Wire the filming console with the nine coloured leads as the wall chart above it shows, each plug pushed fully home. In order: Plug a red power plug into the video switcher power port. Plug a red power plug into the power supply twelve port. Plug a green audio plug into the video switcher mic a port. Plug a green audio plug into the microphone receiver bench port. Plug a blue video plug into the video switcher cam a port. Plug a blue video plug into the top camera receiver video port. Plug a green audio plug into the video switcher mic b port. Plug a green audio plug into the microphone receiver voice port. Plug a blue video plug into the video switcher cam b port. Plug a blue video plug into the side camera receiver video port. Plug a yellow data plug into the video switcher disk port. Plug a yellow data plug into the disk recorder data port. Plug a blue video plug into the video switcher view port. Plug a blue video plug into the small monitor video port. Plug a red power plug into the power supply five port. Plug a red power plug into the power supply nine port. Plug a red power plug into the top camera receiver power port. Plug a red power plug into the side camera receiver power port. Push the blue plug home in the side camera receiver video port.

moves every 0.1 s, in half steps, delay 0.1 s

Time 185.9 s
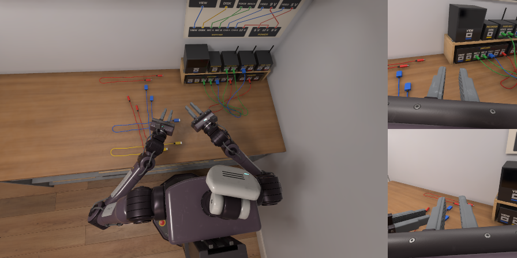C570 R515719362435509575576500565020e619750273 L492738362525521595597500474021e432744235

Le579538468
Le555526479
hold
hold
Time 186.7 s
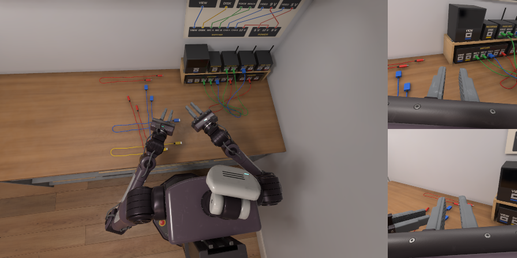C570 R517719362436509576577499564020e620750272 L494738362526521594596500473021e443749231

B504489464
B504486453
B505483444
B506481437
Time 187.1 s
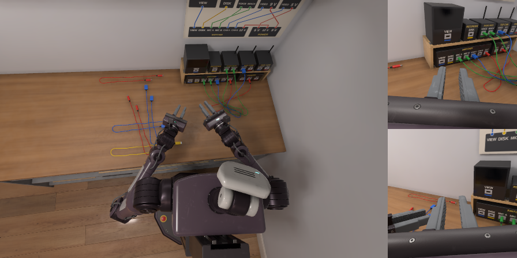C570 R540719366447509584585500553020e630750262 L518738369539521590592500460021e449749246

B506479431
B506478427
L500498497 B507478425
B507478425
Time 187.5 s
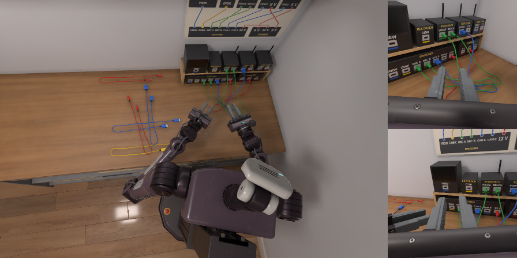C570 R577719364467509594594500533020e642750243 L556738373558521579581500441021e462749268

B506478427
B506479431
B506481438
B505484447
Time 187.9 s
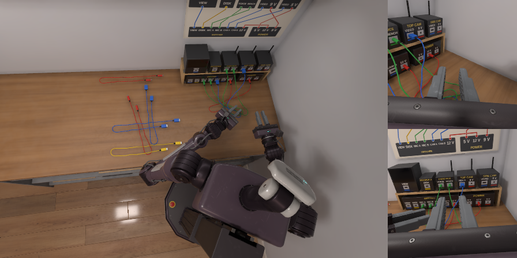C570 R612719355487508599599500513020e650750223 L593738368573521565567500425021e479749285

B504487456
B503491467
B502494479
B501497491
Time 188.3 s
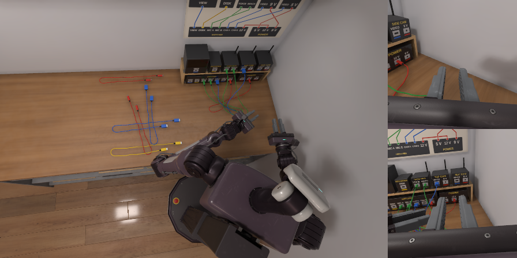C570 R628719348498508600600500502020e652750213 L611738363579521557558500419021e488749293

hold
hold
hold
hold
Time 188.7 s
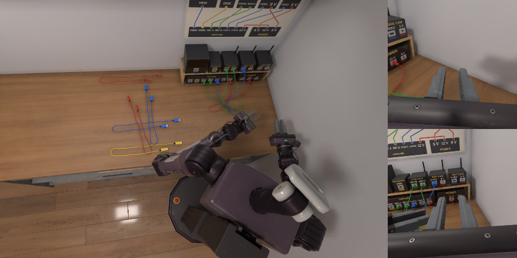C570 R628719348498509600600500502020e652750213 L611738363580521557558500419021e488749293

hold
L475484497500502503508
L446474497499506506500
L426490497496508508500
L416514500496508511500
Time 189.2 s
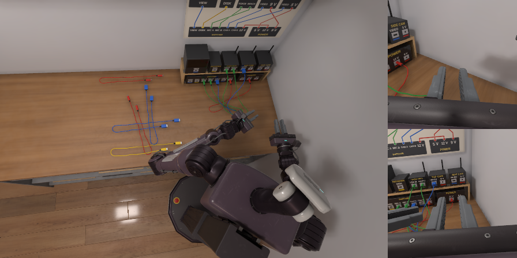C570 R629719348498508600600500502020e652750213 L603735362581523554556501417021e477741295

L410524502496510514500
L407526502494512515500
L406528501493512513500
L404528502494512512500e465448446
